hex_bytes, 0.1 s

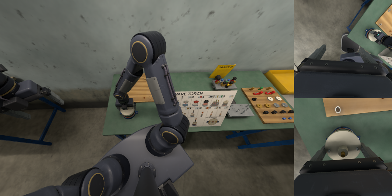R -149 683 316, 0 100 0, 100 0 4, 108. L -408 356 164, 0 100 0, 85 0 52, 110. Base. Head -32 59. Camera 765, 0 86 51, 100 0 0

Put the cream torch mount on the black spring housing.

7F680180F8008008001BF800800800800800800000800800800800800
